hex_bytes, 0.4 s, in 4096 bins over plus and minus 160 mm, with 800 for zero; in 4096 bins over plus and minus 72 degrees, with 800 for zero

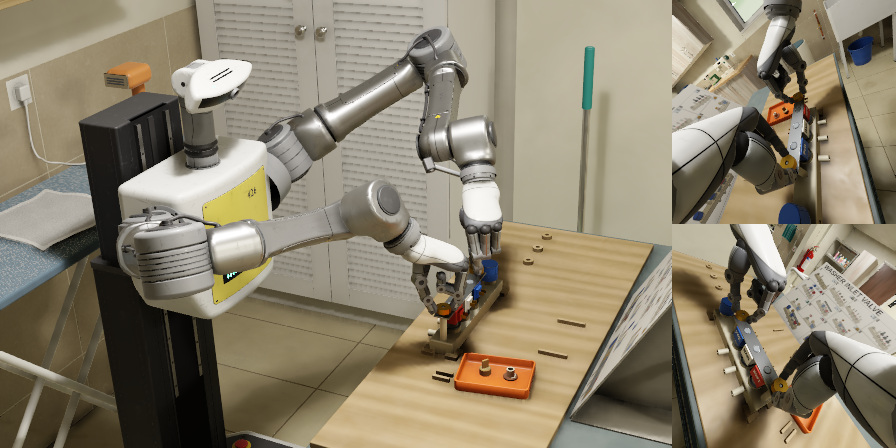R 134 849 1491, 3 100 1, 99 -3 12, 9, tips 16 33 134, 17 68 135, 7 48 68, -11 46 61. L 207 848 1629, 1 100 -3, -4 3 100, 9, tips 16 -32 134, 17 -67 135, 7 -49 68, -11 -47 60. Base. Camera 954, -2 42 91, 100 6 0

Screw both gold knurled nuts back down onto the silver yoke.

8008027FF8027DCBDCFFF800800800800800800800800800800800800808807806802829BE5FFF800800800800800800800800800800800800800800800
